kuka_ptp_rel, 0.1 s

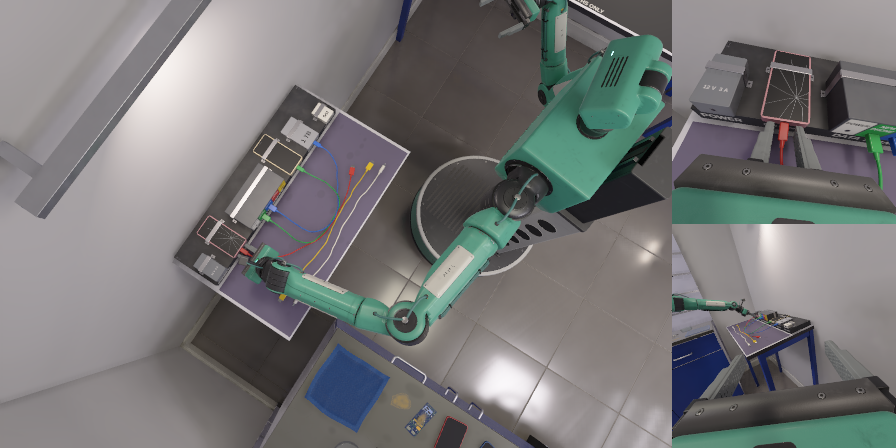R joints 7 15 26 133 -83 87 -34, 440 -225 1055, 40 92 -7, 92 -40 -2, 110. L joints 89 93 -108 75 -67 25 -23, 551 807 903, 74 11 -67, 14 -99 0, 28. Torso joints 601. Base. Camera 243 712 2238, 11 -12 -99, -75 -66 -1

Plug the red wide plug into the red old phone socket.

R: PTP_REL {A1 -0.03, A2 0.00, A3 0.05, A4 0.04, A5 0.04, A6 0.01, A7 0.00}
L: PTP_REL {A1 0.15, A2 0.84, A3 0.67, A4 1.07, A5 -1.52, A6 0.56, A7 1.18}
